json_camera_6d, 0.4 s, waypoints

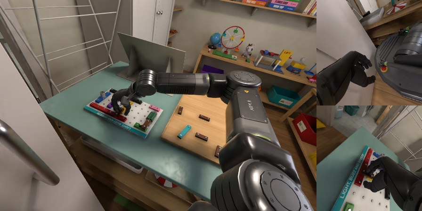R -168 26 607, -17 72 67, -88 -42 24, 26, tips 14 25 124, 23 65 124, 6 67 124, -10 40 66, -21 39 59. L -247 791 290, -5 64 77, 19 76 -62, 31, tips 15 -23 124, 21 -70 126, 4 -70 125, -12 -71 122, -28 -73 109. Base. Head -45 34. Camera 1248, 14 -74 -66
{"right": {"position": [-0.168, 0.026, 0.607], "rotation": [-0.455, 0.547, -0.703, -0.875, -0.421, 0.238], "gripper": 0.026, "thumb": [0.014, 0.025, 0.124], "index": [0.023, 0.065, 0.124], "middle": [0.006, 0.067, 0.124], "ring": [-0.010, 0.040, 0.066], "little": [-0.021, 0.039, 0.059]}, "left": {"position": [-0.247, 0.791, 0.290], "rotation": [0.980, -0.117, 0.159, 0.191, 0.763, -0.617], "gripper": 0.031, "thumb": [0.015, -0.023, 0.124], "index": [0.021, -0.070, 0.126], "middle": [0.004, -0.070, 0.125], "ring": [-0.012, -0.071, 0.122], "little": [-0.028, -0.073, 0.109]}, "base": [0.000, 0.000, 0.000], "head": [-0.785, 0.594]}

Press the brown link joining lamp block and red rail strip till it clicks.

{"right": {"position": [-0.162, 0.018, 0.601], "rotation": [-0.456, 0.548, -0.701, -0.880, -0.398, 0.260], "gripper": 0.024, "thumb": [0.015, 0.031, 0.124], "index": [0.024, 0.065, 0.126], "middle": [0.006, 0.065, 0.126], "ring": [-0.010, 0.040, 0.065], "little": [-0.021, 0.039, 0.059]}, "left": {"position": [-0.247, 0.790, 0.290], "rotation": [0.980, -0.116, 0.160, 0.191, 0.763, -0.618], "gripper": 0.031, "thumb": [0.015, -0.023, 0.124], "index": [0.021, -0.070, 0.126], "middle": [0.004, -0.070, 0.125], "ring": [-0.012, -0.070, 0.122], "little": [-0.028, -0.073, 0.109]}, "base": [0.000, 0.000, 0.000], "head": [-0.785, 0.594]}
